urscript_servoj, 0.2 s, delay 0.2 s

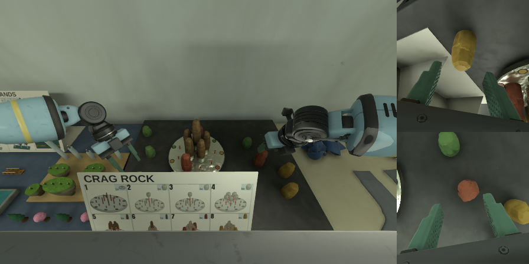R joints 122 57 -123 122 -110 59 65, 458 -268 133, 35 4 -94, 10 -100 -1, 54. L joints 111 54 -117 98 123 -71 83, 407 254 109, -32 -38 -87, 78 -63 -1, 56. Torso joints 492. Base. Head 0 46. Camera 128 0 567, 70 0 -72, 0 -100 0
servoj([2.1376, 0.9897, -2.1518, 2.1240, -1.9204, 1.0377, 1.1359]) # right
rq_move(129) # right
servoj([1.9427, 0.9436, -2.0384, 1.7105, 2.1544, -1.2343, 1.4403]) # left
rq_move(124) # left
set_torso([0.492])
set_base([0.000, 0.000, 0.0000])
set_head([-0.0007, 0.8014])

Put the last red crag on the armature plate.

servoj([2.1279, 1.0148, -2.1544, 2.1321, -1.9381, 1.0326, 1.1205]) # right
servoj([1.9431, 0.9431, -2.0384, 1.7110, 2.1539, -1.2345, 1.4414]) # left
set_base([0.000, 0.000, -0.0002])
